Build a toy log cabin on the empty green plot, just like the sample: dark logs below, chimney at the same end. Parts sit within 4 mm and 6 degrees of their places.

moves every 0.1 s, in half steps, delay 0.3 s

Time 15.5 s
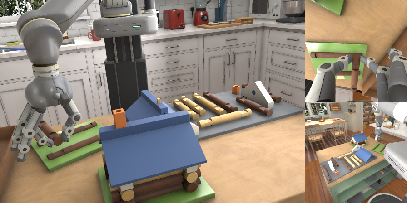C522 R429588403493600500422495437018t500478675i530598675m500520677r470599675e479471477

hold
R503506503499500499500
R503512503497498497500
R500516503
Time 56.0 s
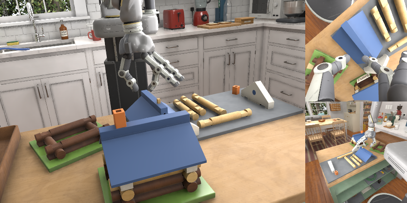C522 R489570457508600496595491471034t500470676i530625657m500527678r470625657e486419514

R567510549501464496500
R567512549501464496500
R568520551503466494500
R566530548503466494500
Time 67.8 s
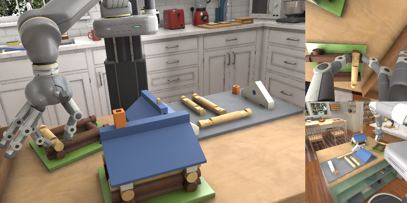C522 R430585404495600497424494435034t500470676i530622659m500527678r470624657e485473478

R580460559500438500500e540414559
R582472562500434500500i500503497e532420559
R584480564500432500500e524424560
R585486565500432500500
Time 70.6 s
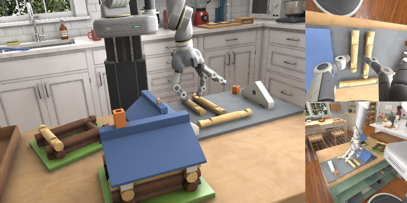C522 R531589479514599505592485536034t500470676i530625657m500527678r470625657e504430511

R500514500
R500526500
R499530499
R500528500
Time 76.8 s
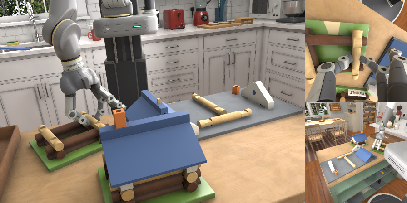C522 R444590439511599510577485562017t500479675i530599675m500519677r470605672e445440488

Rt500498500m500501500
Rt500497500m500502500r500502499
Rt500497500m500503500
Rt500495500i500507496m500506500r500506496
Rt500495500i500514491m500506500r500511492
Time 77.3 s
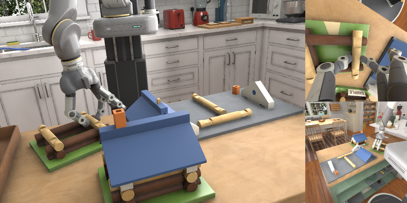C522 R444590439511599510577485562022t500476676i530599675m500521678r470605672e445440488

Ri500519488m500504500r500513490
Ri500518487r500513490
Ri500513490r500509492
R500490500r500506495
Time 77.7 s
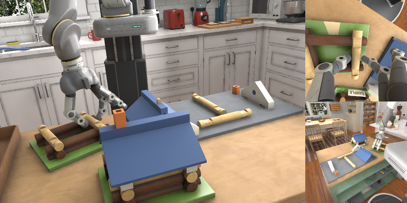C522 R444590439511599510577485562032t500472676i530607670m500527678r470612667e445440488

R500472500i500504497r500502498
R513452504i500502498r500505496
R535438513499502501500r500503497
R560438522499506501500i500502498
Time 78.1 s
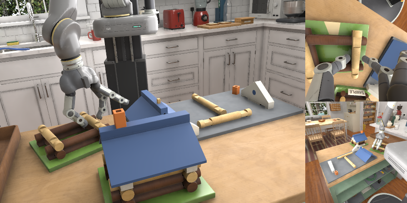C522 R444588439511599510577485562034t500470676i530623659m500527678r470621660e445439489

R583452531499508501500
R594468537500508503500e563462534
R600478537500508503500e567468532
R603486540499508504500
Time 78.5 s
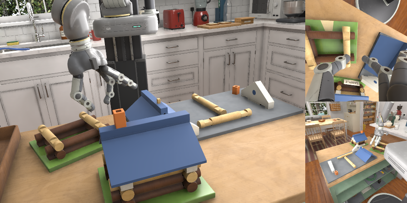C522 R454575443511599508579487560034t500470676i530622659m500527678r470624657e450429496

R601490539499506504500
R601494539499508501500
R601496539499508501500
R603498540499508501500
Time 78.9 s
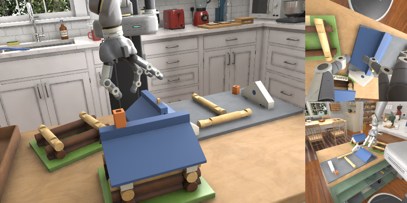C522 R476571452508600506583490555034t500470676i530622659m500527678r470625657e464422503

R603500540499508501500e567496527
R601502539499508504500e572500528
R601506539499506504500e566506528
R601508539499506501500e565510527
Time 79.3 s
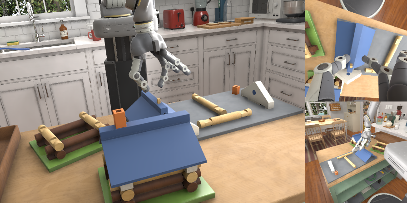C522 R499570460507600504586492550034t500470676i530622659m500527678r470625657e477419509

R601512539499508501500
R598520538497508503500
R597530537497508503500
R586542534500506503500
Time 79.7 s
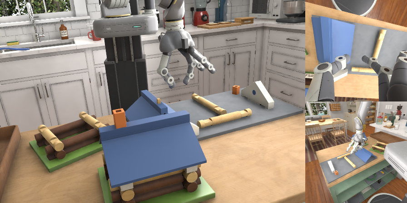C522 R524572470504600502590496544034t500470676i530622659m500527678r470625657e497421517

R570556527499504501500
R548558518500504500500
R520550509
R501532501
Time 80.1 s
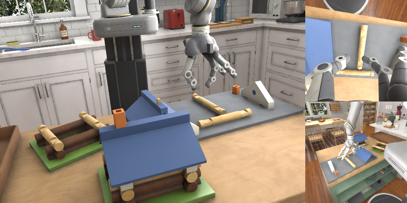C522 R542580477501600501592498539034t500470676i530622659m500527678r470625657e508427520

R497514500
R500502500
hold
hold
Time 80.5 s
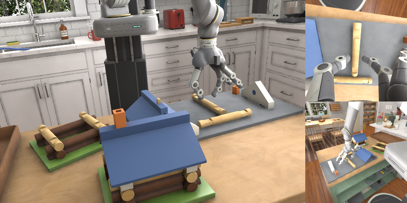C522 R546589478501600501592499538034t500470676i530622659m500527678r470625657e516435518

R499512499
R500526500
R500532500
R500530500
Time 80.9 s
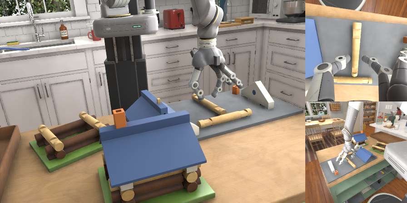C522 R546590478502600501592498538034t500470676i530622659m500527678r470625657e515435518

R500522500
R499514499
R499506499
hold
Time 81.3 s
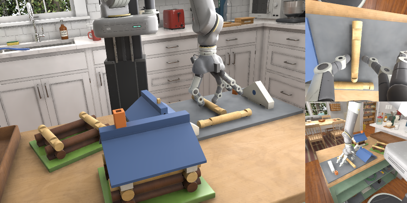C522 R546596479501600502592498538034t500470676i530622659m500527678r470625657e517439515

hold
R500500500t500505500m500495500
hold
Rt500505500m500495500
Rt500505500m500495500
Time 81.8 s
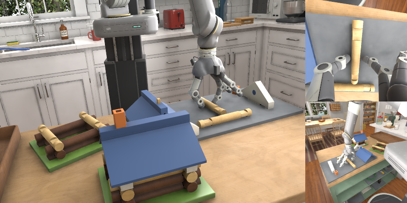C522 R546598478501600501592498538034t500470676i530622659m500527678r470625657e518441514

Rt500505500m500495500
Rt500501500i500502498m500499500
Rt500509496i500500499m500485494r500497503
Rt500519492i500497502m500470486r500493506
